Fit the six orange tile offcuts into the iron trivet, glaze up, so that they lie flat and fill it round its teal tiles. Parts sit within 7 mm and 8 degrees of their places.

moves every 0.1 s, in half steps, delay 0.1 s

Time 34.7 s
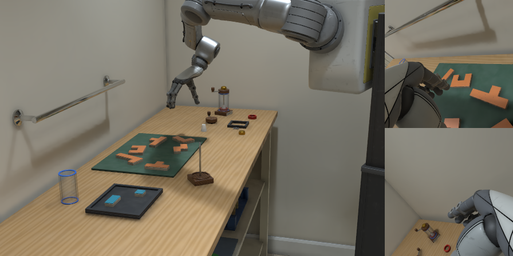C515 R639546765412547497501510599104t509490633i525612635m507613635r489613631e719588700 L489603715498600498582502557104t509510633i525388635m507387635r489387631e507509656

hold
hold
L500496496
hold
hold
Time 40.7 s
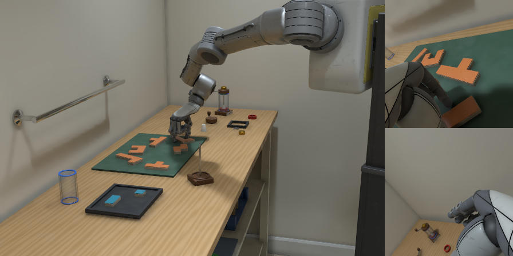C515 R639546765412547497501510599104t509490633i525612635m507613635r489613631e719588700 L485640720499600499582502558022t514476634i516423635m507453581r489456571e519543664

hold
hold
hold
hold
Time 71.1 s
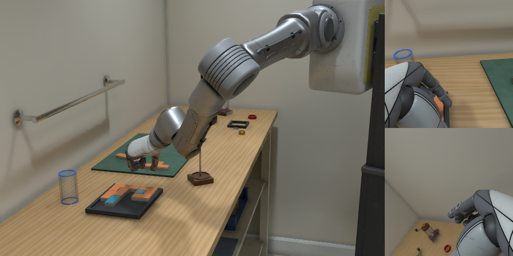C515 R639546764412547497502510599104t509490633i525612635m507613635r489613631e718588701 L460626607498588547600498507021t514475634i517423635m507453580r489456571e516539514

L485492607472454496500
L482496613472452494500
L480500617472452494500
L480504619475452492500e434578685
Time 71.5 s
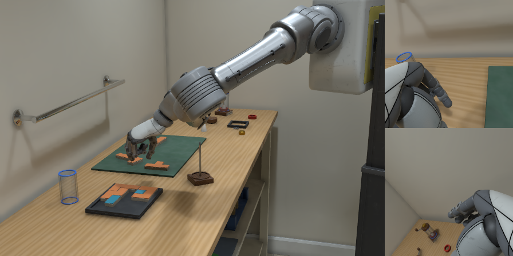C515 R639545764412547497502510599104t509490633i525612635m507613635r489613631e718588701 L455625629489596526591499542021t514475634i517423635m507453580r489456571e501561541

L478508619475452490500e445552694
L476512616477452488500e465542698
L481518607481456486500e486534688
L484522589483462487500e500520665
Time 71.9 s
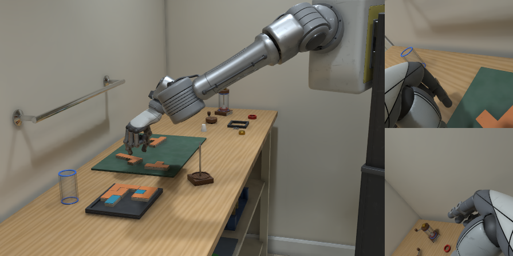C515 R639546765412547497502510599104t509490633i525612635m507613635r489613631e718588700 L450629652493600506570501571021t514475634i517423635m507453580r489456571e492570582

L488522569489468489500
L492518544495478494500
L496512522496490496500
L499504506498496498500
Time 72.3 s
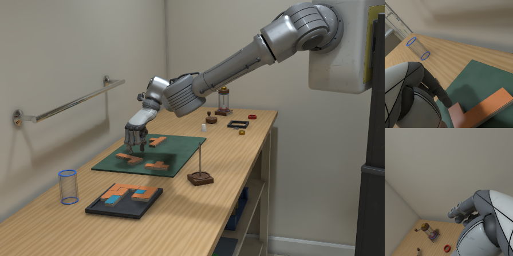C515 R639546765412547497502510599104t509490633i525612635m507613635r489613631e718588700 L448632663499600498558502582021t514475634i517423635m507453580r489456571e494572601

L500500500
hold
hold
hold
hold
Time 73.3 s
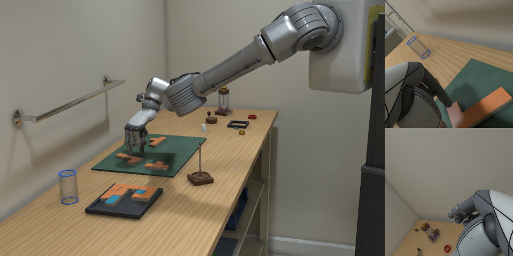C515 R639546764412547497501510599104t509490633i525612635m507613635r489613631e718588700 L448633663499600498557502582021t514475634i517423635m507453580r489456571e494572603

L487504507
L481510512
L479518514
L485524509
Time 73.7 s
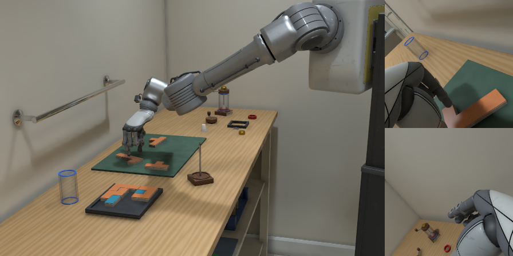C515 R639546764412547497502510599104t509490633i525612635m507613635r489613631e718588700 L445635665499600498557502582021t514475634i517423635m507453580r489456571e495571608

L494524503502500502500t500498500i499501500
L498518498t501495500i500504500
L500510496i500505500
L500504498t501496500i500505500
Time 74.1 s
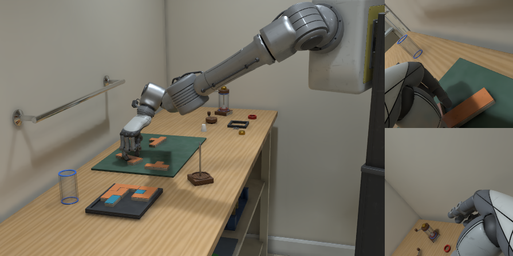C515 R639546765412547497501510599104t509490633i525612635m507613635r489613631e718588700 L443639666499600498557502582019t515473634i516424635m507453580r489456571e496572610

Lt501496500i500505500
Li500505500
Lt501496500i500503500
Lt500497499i500504499
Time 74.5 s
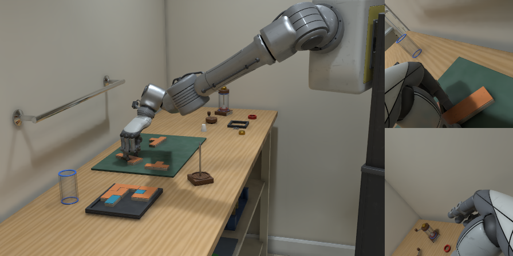C515 R639546765412547497501510599104t509490633i525612635m507613635r489613631e718588700 L443640667499600498557502582011t515469634i516430636m507453580r489456571e497573610

Lt501492498i501508498m500500498r500500498
Lt501488496i502513496m500500496r500500497
Lt501488496r500500497
Lt501487497i502513496m500500497r500500497
L500494498t501487497m500500497r500500497
L500480496t501487497m500500497r500500497
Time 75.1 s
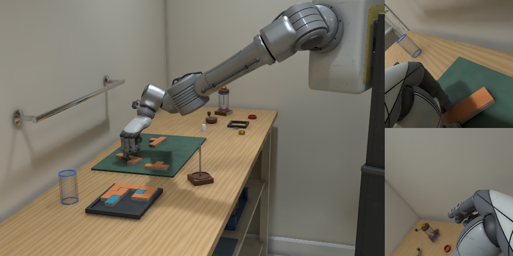C515 R639546765412547497501510599104t509490633i525612635m507613635r489613631e718588700 L443640667499600498557502582010t515468634i517431635m507453575r489456567e497573610

L501468490500502500500t501487497m500500497r500499497
L501464466500514500500t501487497m500500497r500499497e478484446
L499466440500528500500t501487497m500500497r500499497e472480405
L498472424500544498500t501487496m500500497
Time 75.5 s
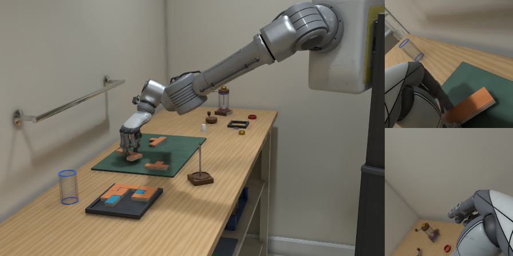C515 R639546765412547496501510599104t509490633i525612635m507613635r489613631e718589700 L443634662498600498563503578010t515468634i517431635m507453571r489455563e492570598

L499480420500554498500t501487496m500499497r500499498
L499486422500558498500t501487496
L501488422500560498500t501487497m500499499r500499499
L501488422500560500500t501487497e505448374
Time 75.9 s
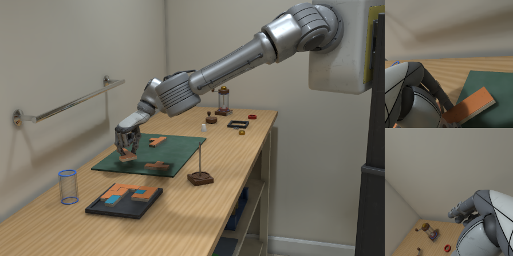C515 R639545764412547497501510599104t509490633i525612635m507613635r489613631e718589700 L443630645498600499589502546011t516468634i517431635m507452568r489454560e490563570

L499492422502558500500t501487497e512442381
L499494420502558498500t501487496e520438387
L499494420500560498500t501487496e525436394
L499494422500560500500t501487496e530434402
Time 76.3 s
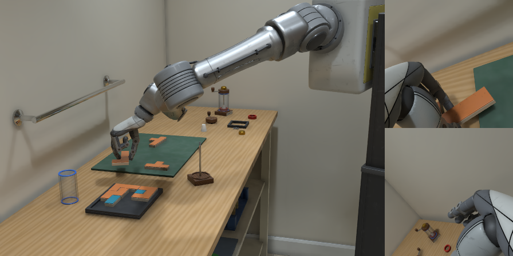C515 R639545764412547497501510599104t509490633i525612635m507613635r489613631e718588700 L443628629498600499600502503011t515468634i517431635m507452568r489454560e494550545

L499496422502558500500t501487497e533432412
L499498420502558498500t501487497
L499498420502560498500t501487497
L497498419502560500500t501487496
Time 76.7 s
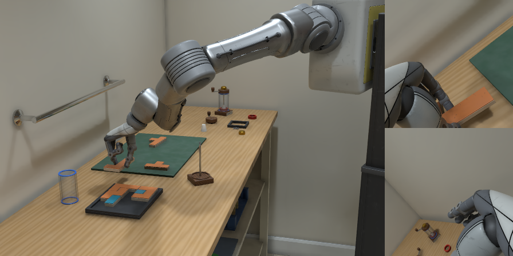C515 R639545764412547497501510599104t509490633i525612635m507613635r489613631e718588700 L442628614498600500593502464011t515468634i517431635m507452568r489454560e499539532

L497500421502558500500t501487496
L499502422500558498500t501487496
L499502422500558498500t501487497
L495502421502558500500t501487497e482442523
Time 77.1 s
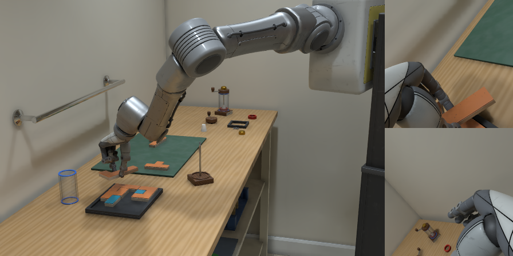C515 R639545764412547497502510599104t509490633i525612635m507613635r489613631e718588700 L442629595499600501564501423011t516468634i517431635m507452568r489454560e503522525

L495500421502558500500
L497504419500560500500
L499506420498560500500
L499508422498558498500
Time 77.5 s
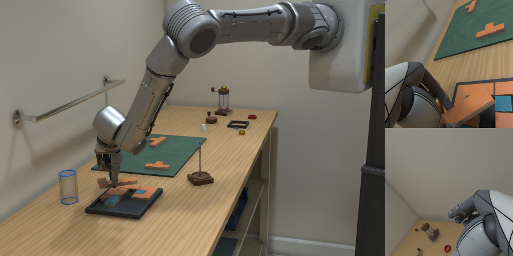C515 R639545764412547497501510599104t509490633i525612635m507613635r489613631e718588700 L441630578499600502524503403011t515468634i517431635m507452568r489454560e500519529

L498510426500556498500
L499512436500550498500
L498510448498542500500
L499508464498530500500
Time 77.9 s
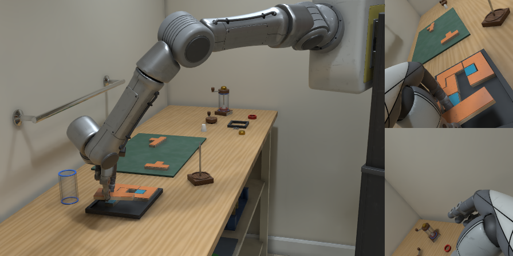C515 R639545764412547497501510599104t509490633i525612635m507613635r489613631e718588700 L441632564500600503488503401011t515468634i517431635m507452568r489454560e497525532

L500504480498518500500
L501500492
hold
hold
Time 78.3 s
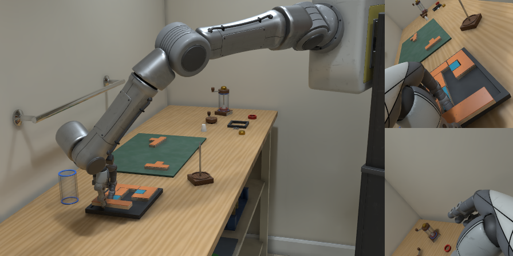C515 R639545764412547497501510599104t509490633i525612635m507613635r489613631e718588700 L441634559501600502473502404011t515468634i517431635m507452568r489454560e496530535

hold
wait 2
L502496502
hold
hold
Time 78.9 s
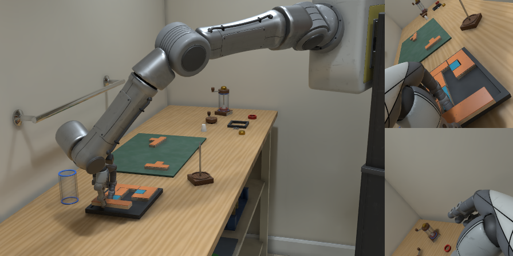C515 R639545764412547497501510599104t509490633i525612635m507613635r489613631e718588700 L441634559501600502473502404011t515468634i517431635m507452568r489454560e496530535

hold
L501498506
L499498512498500500500
L496498518496500502500
L494500520496498502500
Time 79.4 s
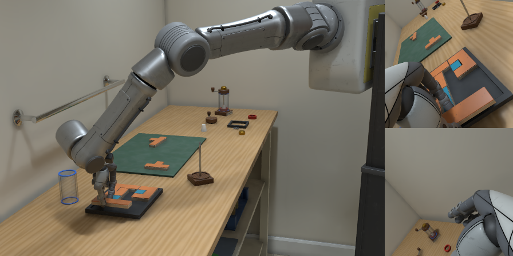C515 R639545764412547497502510599104t509490633i525612635m507613635r489613631e718588700 L440634561500600500473500404011t515468634i517431635m507452568r489454560e495529536

L494502520496498502500
L498504518496500502500
L499504510
L502504504t501490497i501509497
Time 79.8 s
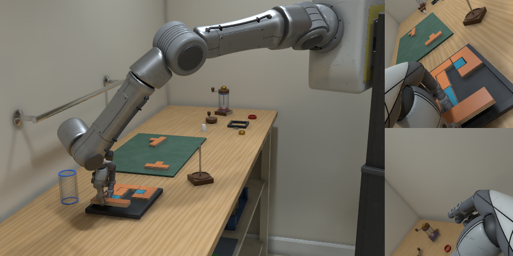C515 R639545764412547497501510599104t509490633i525612635m507613635r489613631e718588700 L439635564499600497474497404011t515468634i517431635m507452568r489454560e494530538

L502504500500500502500t500497499i500503499
Lt500501500i500499500
hold
L504494500t500501500
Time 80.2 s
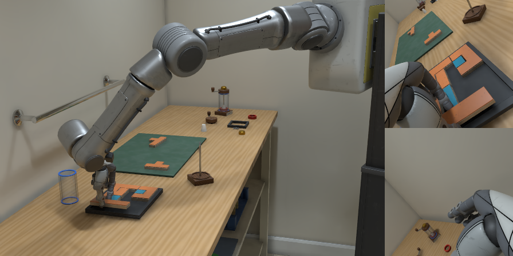C515 R639545764412547497501510599104t509490633i525612635m507613635r489613631e718588700 L439636564499600497474497404013t515470634i517429635m507452568r489454560e494530538

Lt500501500i500499500
Lt499504500i500495500m500501505r500502505
Lt499505500m500502508
Lm500502508r500501507
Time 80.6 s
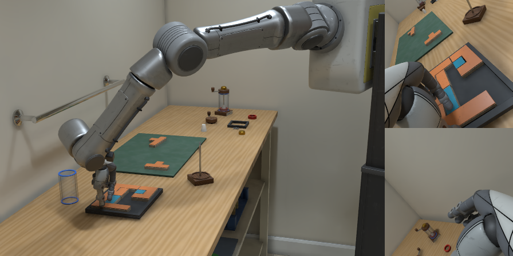C515 R639545764412547497501510599104t509490633i525612635m507613635r489613631e718588700 L439636565499600497474497404018t515473634i517426635m507453573r489456564e494530538

L502496500t500501500m500500506r500501506
L502484500t499503500i499496500m499499504r500501505
L502466502500502500500t499506500i499493500
L505446508498514498500t499509500i500491500m500500502e494464503
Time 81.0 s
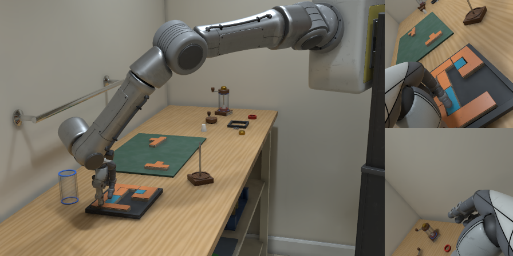C515 R639545764412547497501510599104t509490633i525612635m507613635r489613631e718588700 L439633565499600497473497404024t514477634i516421635m506453579r489457570e494527537

L509430515497528494500t498510500i500490500m500500501r500500501e487458515
L510422521497542492500t499510500i500491500e484462529
L512422527495552490500e481470535
L515426535493556487500e481478539
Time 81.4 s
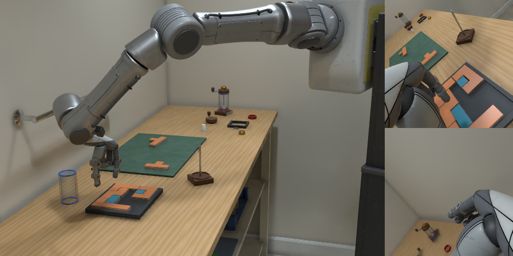C515 R639545764412547497502510599104t509490633i525612635m507613635r489613631e718588700 L440619568501600495451497413040t512488634i516410635m507453580r489457571e493520540

L519428542491556489500e479478540
L522432548491556489500
L526438554491558491500
L527446560489558493500
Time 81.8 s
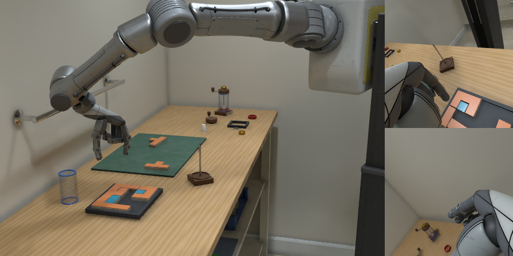C515 R639545764412547497502510599104t509490633i525612635m507613635r489613631e718588701 L444604577505599488419496441043t512490634i516409635m506453580r489457571e489514547

L531452565489556493500
L532458569489556493500
L534466571486556495500
L536474573486556497500
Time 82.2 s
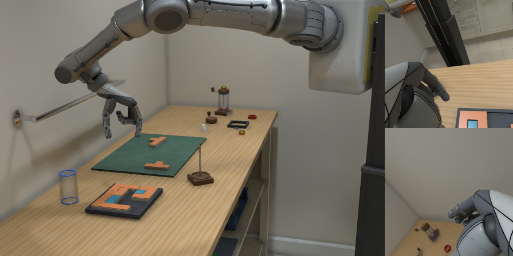C515 R639545764412547497502510599104t509490633i525612635m507613635r489613631e718588700 L451594593500597477401496486043t512490634i516409635m506453580r489457571e484505561

L538482575488556499500
L538490575488556501500e487476579
L538498573488556501500
L538504573488556501500
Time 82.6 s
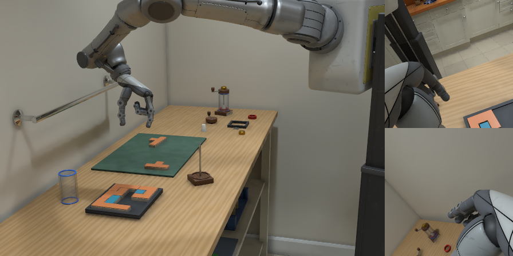C515 R639545764412547497502510599104t509490633i525612635m507613635r489613631e718588700 L458592609487595471405496529043t512490634i516409635m506453580r489457571e482500578

L538512571490556503500
L536520569492556505500
L534530567491554507500
L533536563491554507500
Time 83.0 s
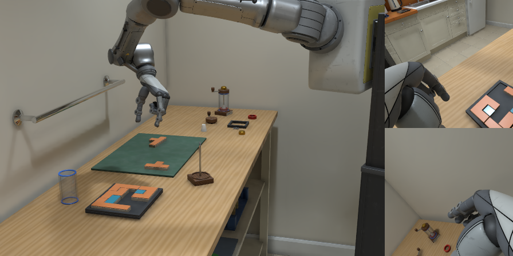C515 R639546764412547497502510599104t509490633i525612635m507613635r489613631e718588700 L465596623473592472422497563043t512490634i516409635m506453580r489457571e481499591

L533542557493554507500
L530550551495556510500e513514585
L528556545495556510500e517520588
L525562540495554510500
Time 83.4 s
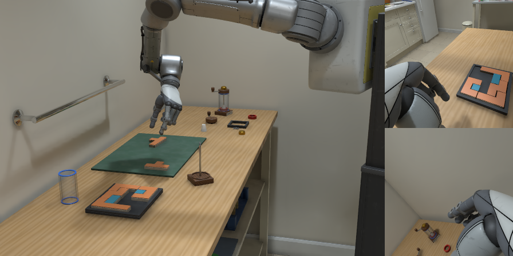C515 R639546765412547497502510599104t509490633i525612635m507613635r489613631e718588700 L471608638455588483461497592043t512490634i516409635m506453580r489457571e484503615

L521568532497554510500e513544559
L518570524499556512500e509556541
L513570517501554512500
L509564511501548510500e511548533
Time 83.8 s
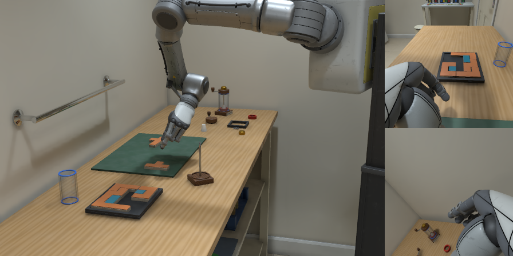C515 R639546765412547496501510599104t509490633i525612635m507613635r489613631e718588700 L474621645446584500497498600043t512490634i516409635m506453580r489457571e486511624

Re500498502 L508554505501538508500e503550508
L504536500502526504500e498540496
L502522496502516502500
L501510494
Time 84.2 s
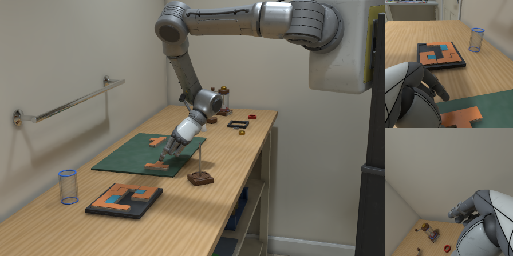C515 R639546765412547497501510599104t509490633i525612635m507613635r489613631e719588700 L475632647444581515523497597043t512490634i516409635m506453580r489457571e487521628

L500500498
hold
hold
hold
hold
